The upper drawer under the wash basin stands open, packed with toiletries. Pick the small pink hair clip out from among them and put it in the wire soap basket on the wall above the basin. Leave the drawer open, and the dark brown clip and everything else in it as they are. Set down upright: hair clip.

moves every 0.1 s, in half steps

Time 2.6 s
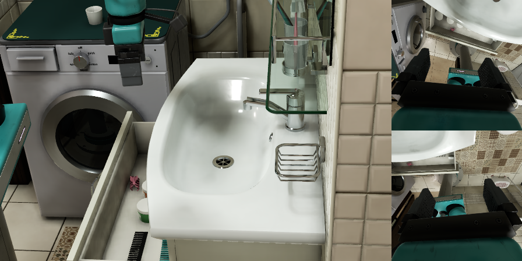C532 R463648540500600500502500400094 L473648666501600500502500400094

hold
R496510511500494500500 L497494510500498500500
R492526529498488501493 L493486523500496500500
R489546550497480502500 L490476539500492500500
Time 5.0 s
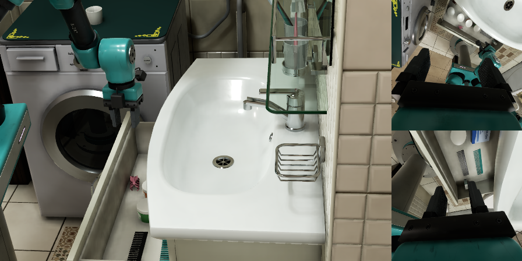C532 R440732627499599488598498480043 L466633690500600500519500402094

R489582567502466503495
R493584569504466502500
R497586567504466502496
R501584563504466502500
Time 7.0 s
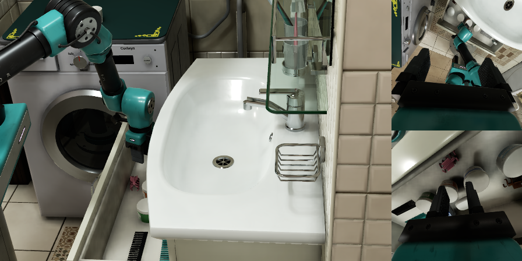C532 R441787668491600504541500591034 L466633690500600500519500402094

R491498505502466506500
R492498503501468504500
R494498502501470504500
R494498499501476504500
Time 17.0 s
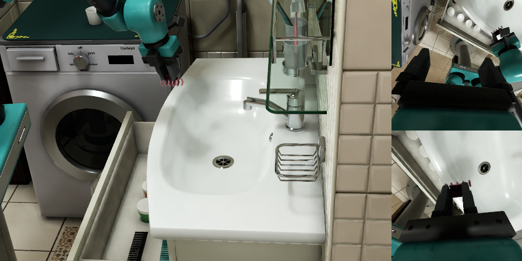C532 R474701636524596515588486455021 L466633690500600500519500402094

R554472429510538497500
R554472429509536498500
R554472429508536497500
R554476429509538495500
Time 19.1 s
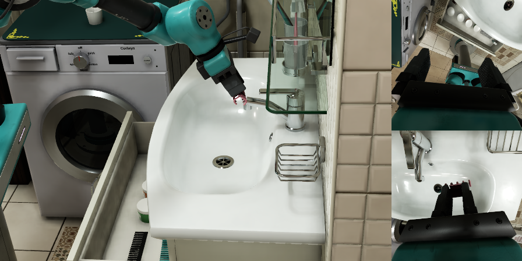C532 R515683578548588502506499400021 L466633690500600500519500402094

R522528429499512483500
R525532422501514482500
R522532421501512482500
R522532421501512482500
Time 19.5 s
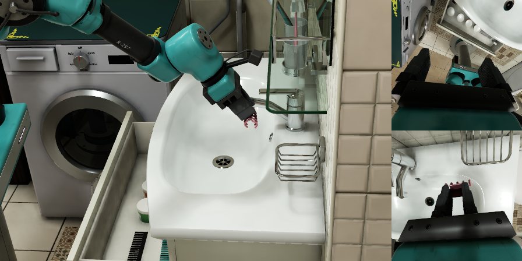C532 R520690562559581497497499400021 L466633690500600500519500402094

R526530423501512482500
R536528433500510484500
R545522447500506487500
R553516463498504491500
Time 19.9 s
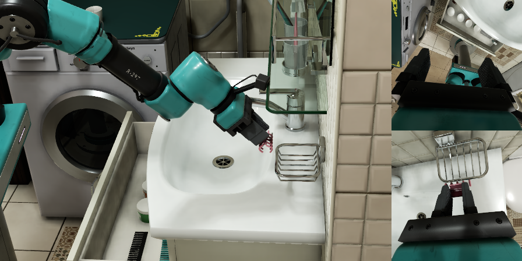C532 R528696547568573493489500401021 L466633690500600500519500402094

R558510480499502496500
R557510491
R549514494501500502500
R536522497501500507500
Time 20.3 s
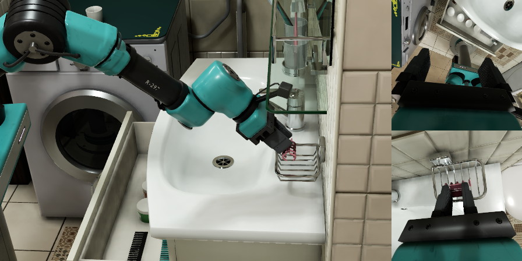C532 R540699544568573492488500401021 L466633690500600500519500402094

R522526498500500510500
R512526498500502510500
R506522501502502509500
R501516502501500507500
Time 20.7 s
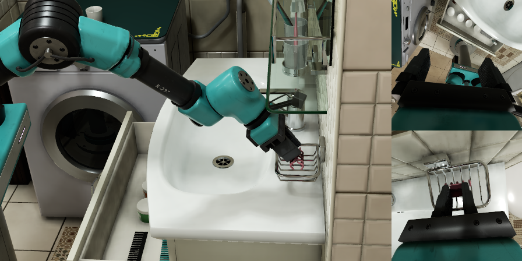C532 R543704543563578493488500401021 L466633690500600500519500402094

R501512502
hold
R500502500
hold
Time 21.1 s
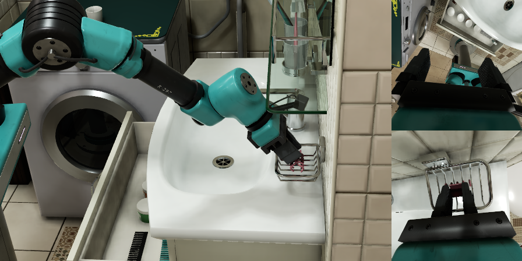C532 R543706543562578493488500401021 L466633690500600500519500402094

hold
R500502500501500502512
hold
hold
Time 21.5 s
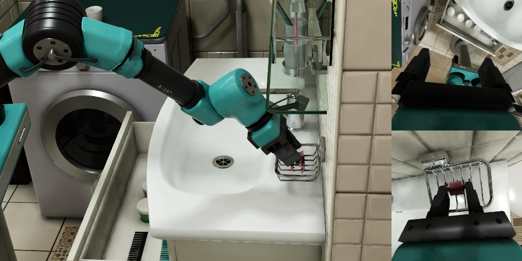C532 R543706543561579493488500401033 L466633690500600500519500402094

hold
R494492499
R487482500
R476472501
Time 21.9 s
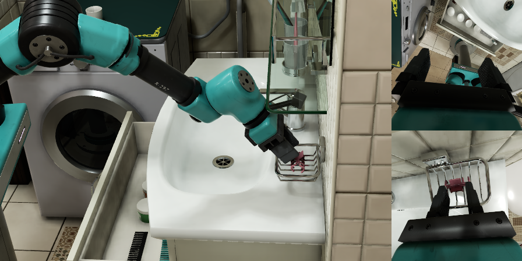C532 R541703544561579493488500401033 L466633690500600500519500402094

R461462505
R444458506
R428464509
R418470509
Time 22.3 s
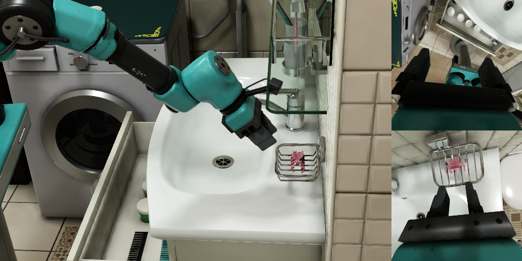C532 R528695545561579493488500401033 L466633690500600500519500402094

R413472510
R415476509
R428480509
R442484508
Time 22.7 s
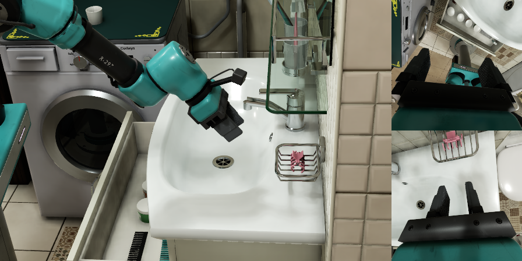C532 R511690547561579493488500401033 L466633690500600500519500402094

R457486506
R474494503
R488498502
hold
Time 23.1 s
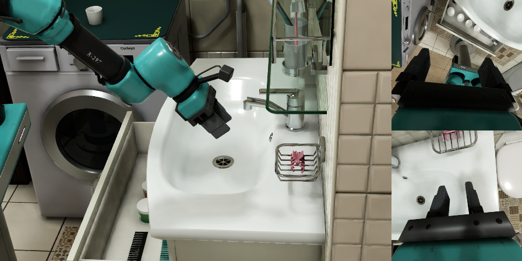C532 R506688548561579493488500401033 L466633690500600500519500402094

hold
hold
hold
hold
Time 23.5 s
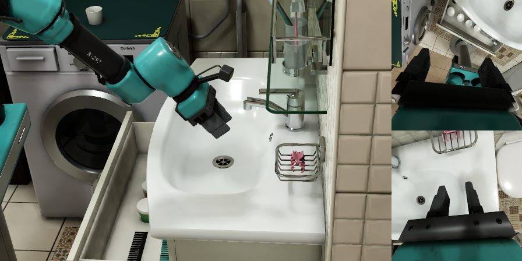C532 R506688548561579493488500401033 L466633690500600500519500402094

hold
hold
hold
hold
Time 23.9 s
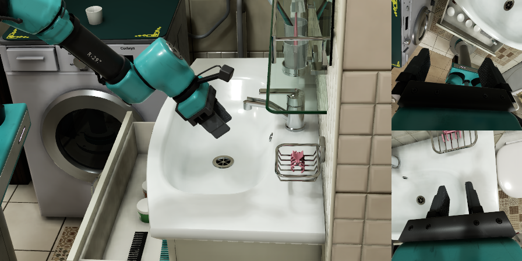C532 R506688548561579493488500401033 L466633690500600500519500402094

done
